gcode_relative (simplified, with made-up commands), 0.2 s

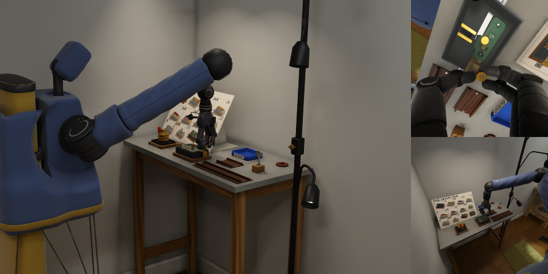R 716 -95 912, 1 0 -100, 87 49 1, 12, tips 0 -18 158, 15 17 160, -15 16 159. Base. Camera -837 -2288 1658, 56 79 -25, 82 -57 1

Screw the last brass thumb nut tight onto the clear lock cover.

G91 G1 X0.6 Y-0.8 Z1.3 A0.1 B0.0 C19.4 S16.5
M100 (thumb) 0.0 -1.2 0.1
M100 (middle) 0.0 1.1 0.1
